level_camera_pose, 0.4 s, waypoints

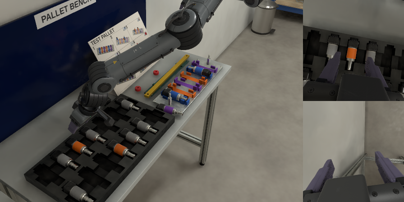R 231 800 1887, -17 90 39, 87 33 -37, 94. L -270 773 831, -43 86 28, 54 0 84, 58. Base. Camera 948, 0 63 78, 100 0 0
R558700722483590539587533463094 L433693458457586528554500584058 B500500500

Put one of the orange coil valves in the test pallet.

R558724722 L432719458457586528554500584058
